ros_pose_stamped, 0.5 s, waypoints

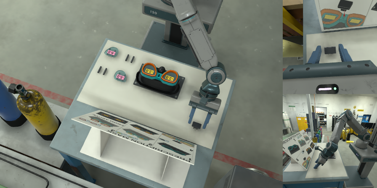R 648 297 45, 59 0 -81, 0 -100 0, 48. Camera 1158 272 1288, -40 -16 -90, -37 93 -1
pose: {position: {x: 0.6478, y: 0.2969, z: 0.0446}, orientation: {x: -0.950, y: 0.001, z: -0.312, w: 0.000}}
gripper: {position: 0.0482}

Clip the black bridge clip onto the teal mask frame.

pose: {position: {x: 0.6478, y: 0.2969, z: 0.0326}, orientation: {x: -0.950, y: 0.001, z: -0.313, w: 0.001}}
gripper: {position: 0.0475}
